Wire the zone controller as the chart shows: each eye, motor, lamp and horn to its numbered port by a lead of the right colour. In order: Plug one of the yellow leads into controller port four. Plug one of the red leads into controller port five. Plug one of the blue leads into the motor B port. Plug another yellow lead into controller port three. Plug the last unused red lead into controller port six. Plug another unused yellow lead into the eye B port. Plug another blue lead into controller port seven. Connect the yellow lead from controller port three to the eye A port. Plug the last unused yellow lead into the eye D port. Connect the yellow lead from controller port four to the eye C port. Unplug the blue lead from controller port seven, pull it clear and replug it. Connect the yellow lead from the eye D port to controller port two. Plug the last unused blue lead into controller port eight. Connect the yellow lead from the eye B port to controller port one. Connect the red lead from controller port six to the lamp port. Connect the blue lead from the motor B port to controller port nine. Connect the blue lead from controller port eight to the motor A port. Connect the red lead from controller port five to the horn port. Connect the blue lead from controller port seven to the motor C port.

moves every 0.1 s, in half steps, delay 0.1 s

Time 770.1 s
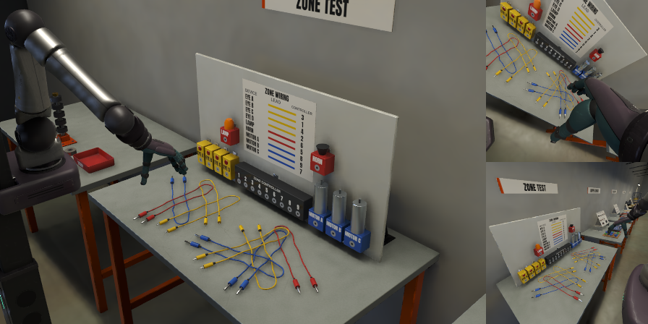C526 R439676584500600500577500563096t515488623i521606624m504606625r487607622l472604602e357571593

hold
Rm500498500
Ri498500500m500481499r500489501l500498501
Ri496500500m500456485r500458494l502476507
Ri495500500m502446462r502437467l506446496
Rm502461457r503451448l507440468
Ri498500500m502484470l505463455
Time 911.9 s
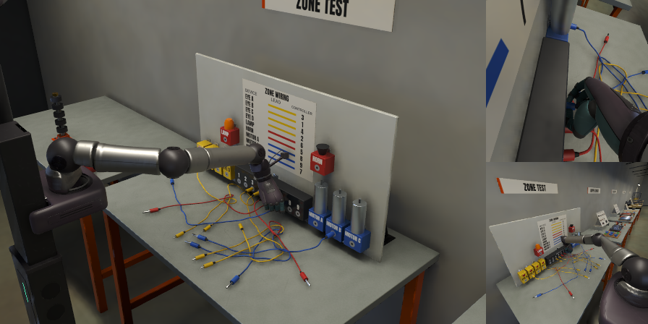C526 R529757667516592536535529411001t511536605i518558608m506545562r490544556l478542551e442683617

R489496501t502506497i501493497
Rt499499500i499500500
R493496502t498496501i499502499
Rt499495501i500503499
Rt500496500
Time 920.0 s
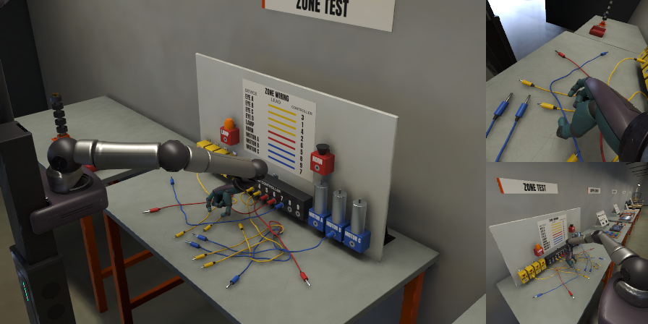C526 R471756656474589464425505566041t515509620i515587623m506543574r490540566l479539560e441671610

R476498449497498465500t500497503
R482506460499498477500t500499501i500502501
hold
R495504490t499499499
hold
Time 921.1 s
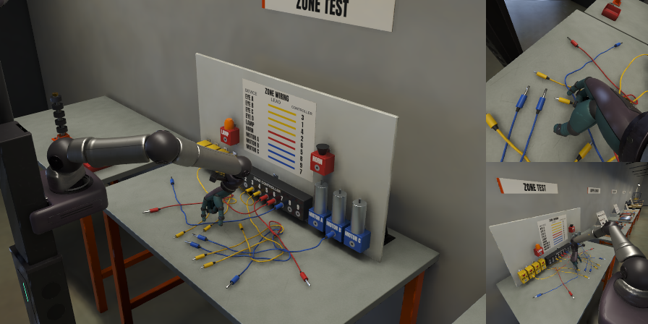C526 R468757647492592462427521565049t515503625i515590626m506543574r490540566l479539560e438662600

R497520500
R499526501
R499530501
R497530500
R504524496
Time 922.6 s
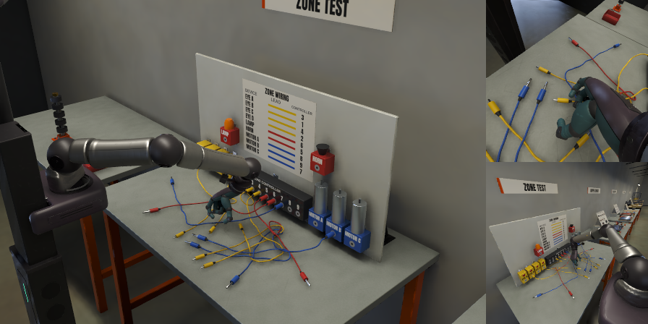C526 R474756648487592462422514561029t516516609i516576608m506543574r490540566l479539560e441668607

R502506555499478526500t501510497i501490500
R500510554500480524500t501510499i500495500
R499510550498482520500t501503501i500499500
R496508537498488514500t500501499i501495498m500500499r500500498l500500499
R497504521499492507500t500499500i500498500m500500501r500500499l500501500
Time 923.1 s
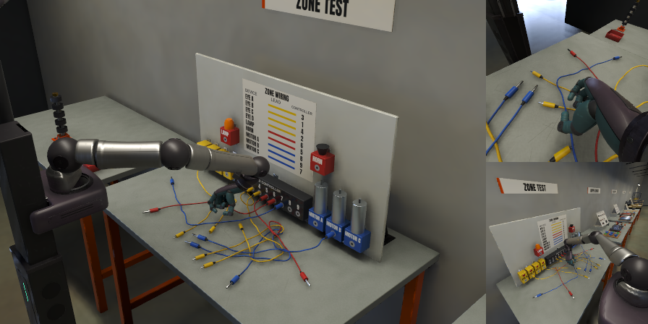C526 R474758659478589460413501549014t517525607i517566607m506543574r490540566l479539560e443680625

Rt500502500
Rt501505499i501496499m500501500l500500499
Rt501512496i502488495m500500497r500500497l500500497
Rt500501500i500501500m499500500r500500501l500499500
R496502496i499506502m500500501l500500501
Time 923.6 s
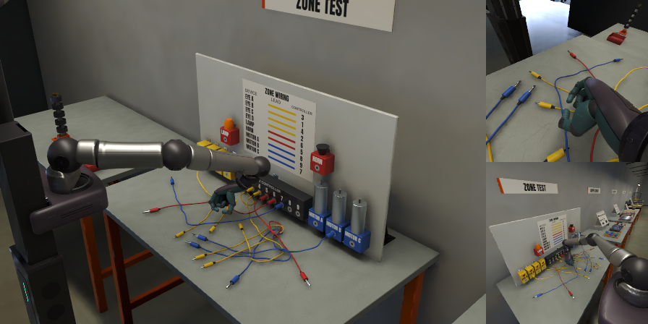C526 R474758660478588459412500548002t518534604i519558605m506543573r490540564l479539558e443681627

R486510480500496500500r500500502
R475518462500490500500
R467528449500486500500
R466536448500484500500
R471542458500486500500
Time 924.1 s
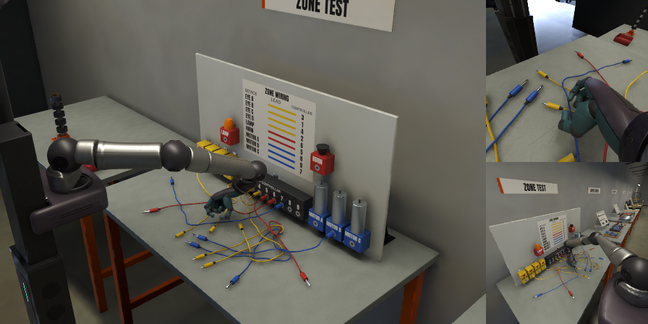C526 R470763653480588458409500542011t517529606i518566607m507544574r490540566l478539559e443679620

R477542472
R486536482
R493530493500498500500
R497518497
hold
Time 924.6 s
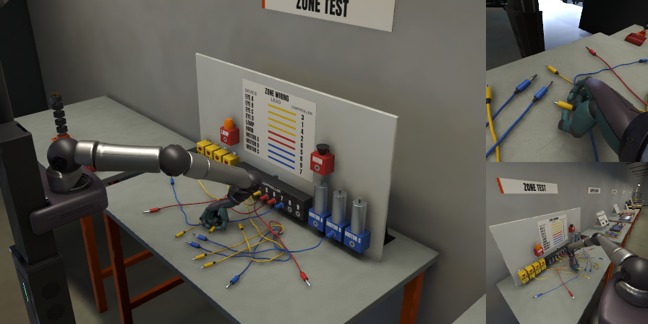C526 R468770649482588457408500538011t517529606i518566607m507544574r490540566l478539559e443682619

hold
Rt500504500i500495500
hold
hold
Rt500502500i501495500
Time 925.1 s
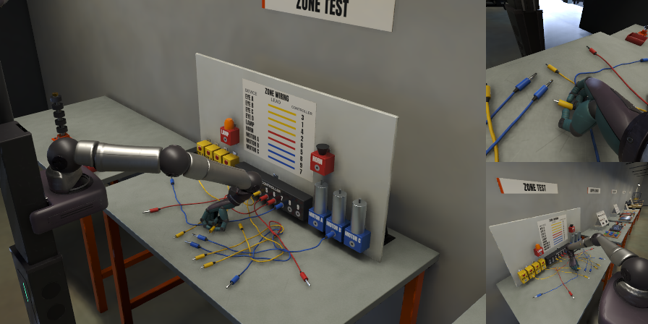C526 R468770649482588457408500538005t518532606i518561607m507544574r490540566l478539559e443682619

hold
Rt500502500i501495500
Rt500499500i500499500
Rt500504498i500495497m500500498r500500498l501500499
Rt500509496i501491495m500500497r500500497l501500497
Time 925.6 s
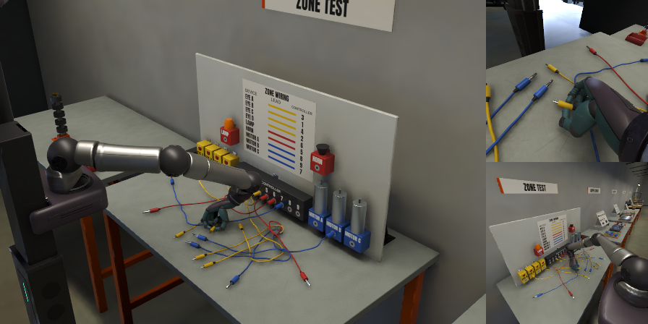C526 R468770649482588457408500538003t518533606i518558607m507544573r490540565l479539559e443682619

Rt501510496i502490495m500500497r500500497
Rt500506497i501494497m500500497r500500497l501500497
R497502500t500508497i501493497m500500497r500500497
Rt501509496i502492496m500500497r500500497l500500498
Rt501508497m500500497r500500497l500500498
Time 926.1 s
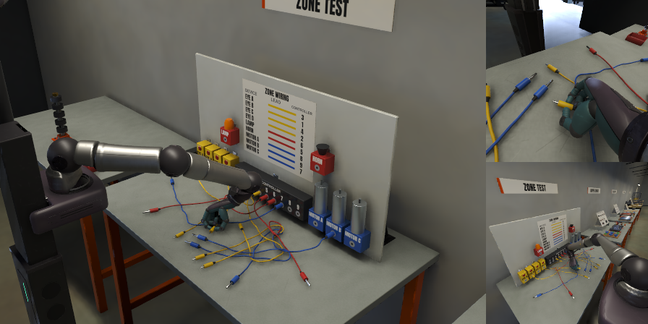C526 R468770649482588457408500538001t518534606i519557607m507544568r490540561l479539555e443682619

Rt501509496i502491496m500500497l500500498
Rt501510496i501490495m500500497r500501497l500501498
Rm500500497
Rm500501498l500501499
Rm500501498r500501499l500501499
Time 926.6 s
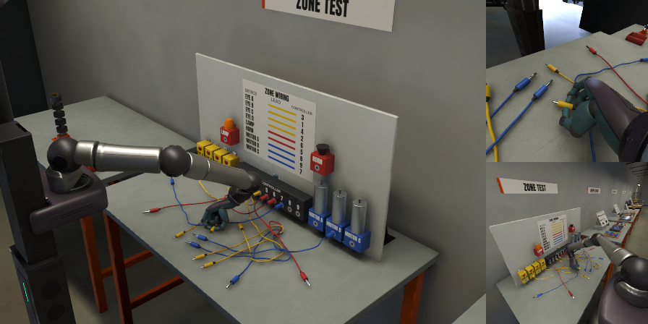C526 R468770649482588457408500538001t518534606i520556607m507545563r490541557l478541552e443682619

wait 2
R497478500500498500500t501516492i502485491m500500501r499502500
R497450503500494500500t502522487i503480486
R498414511499480499500t502521487i503481487m500501500r499501499
R497390521500464497500t502516491i503485491m500501499l500501499
R495370536500448497500t502512494i502489494m500501498r500501498
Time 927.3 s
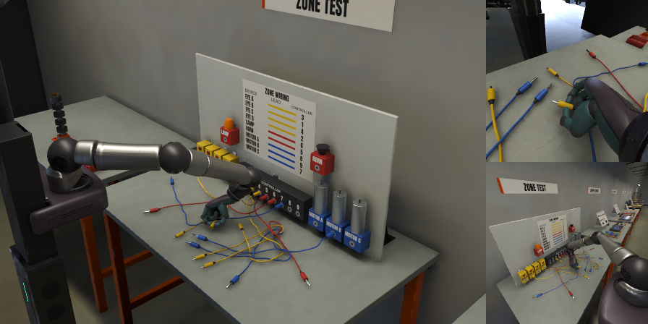C526 R468762650485588456405500532001t517535606i519556607m507545563r490543556l478541551e443674619

R490360550500436497500t502510495i502490495m500500499
R477366574501428496500
R460386596500424494500
R441420614500422494500e473420591
R428450623501420496500i500489494r500500501e469434604
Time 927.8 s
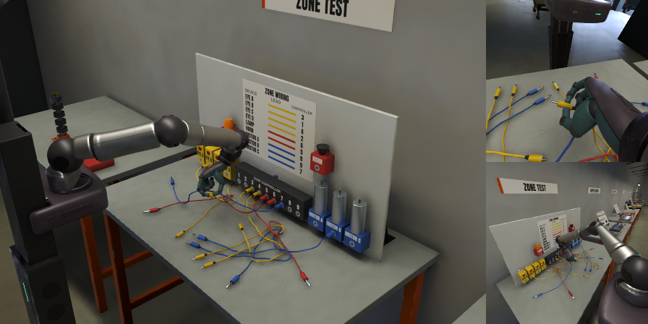C526 R465736664510589455401504485001t518535606i521556608m507546562r490544555l478542550e439654631

R421474625503420497500
R418488625503420497500t501512494i501488493m500499501e461462607
R418496622504420496500t501511494i502489493e454464606
R419498621505420497500t502513493i502487492e452470602
R421498619505420497500t503516491i499486490
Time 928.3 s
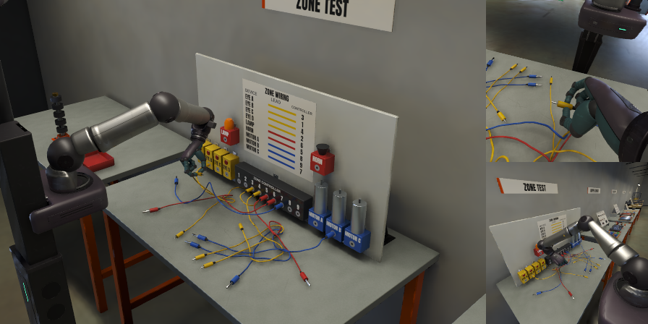C526 R450732690535589470426507433000t517535606i524555608m507545563r490544556l478542550e431645653

R422498618506420500500t504518490i499484490
R422498618506420500500t503514493i502487493m500501499r500500499
R423498619506420500500t502511495i502490495
R428502623507420501500i502490494
R434508626507420501500
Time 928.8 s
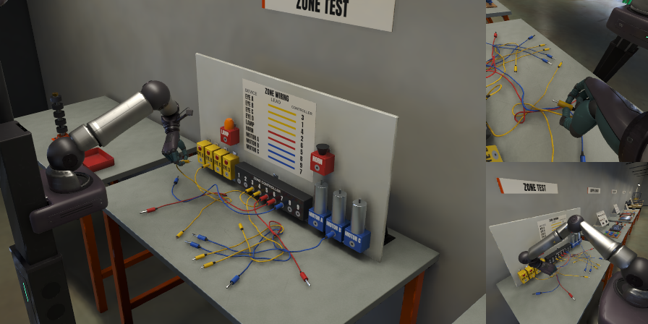C526 R435732717545589498475511404001t518534607i519556608m507546562r490544555l478542550e421643670

R451522630507420501500
R474538635507420501500t501513493i502489493m500499501
R509560626506422502500t502515492i503487492
R540576611506426502500t503517490i502485490
R558586589506434502500t504519488i501483488
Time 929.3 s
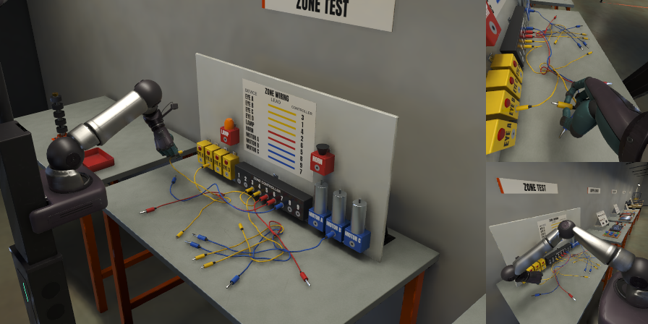C526 R429741748535589528535515407001t516535606i519556608m507545563r490544555l478542550e414651682

R562586569504444501500t504521487i504481487
R551580548504460501500t504523485i504480485
R539570532503474500500
R524548516
R514526505i504480485
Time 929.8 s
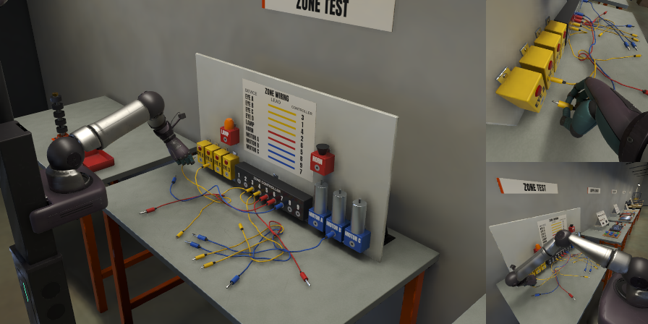C526 R438756759525589537559517421000t517535606i519556608m507545563r490544555l478542550e415662685

Rt504521487i504481487
Rt503517490i503485490m500501499
Rt503512493i502489493m500501498r500500499
Rt502511495i502490495m500500499
Ri501490494
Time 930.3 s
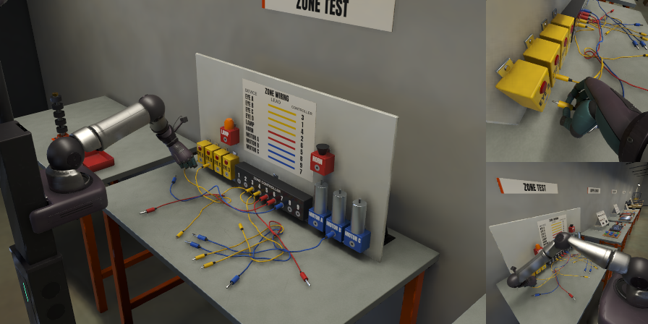C526 R439758760525589538560517422001t517535606i520556608m507546561r490544555l478542550e415663685

Rt502511494m500500501r500500501
R501498496
R502498494
hold
hold
